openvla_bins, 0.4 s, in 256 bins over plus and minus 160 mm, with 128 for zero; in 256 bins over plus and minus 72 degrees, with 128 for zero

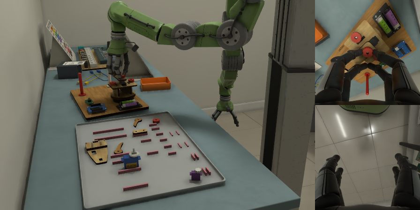R 389 111 1887, 3 93 36, -100 5 -5, 126, tips 18 -74 147, 18 74 147, -18 74 147, -18 -74 147. L -168 -131 1375, -5 92 39, -39 34 -86, 18, tips 19 17 146, 18 -17 146, -18 -5 143, -18 7 143. Base. Camera 1314, -3 -93 -36

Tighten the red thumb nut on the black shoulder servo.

128 128 128 128 128 128 255 128 128 128 128 128 128 128 128 128 128 128 128 136 126 134 131 206 158 6 128 127 128 128 129 128 128 129 128 128 127 128 128 128 128
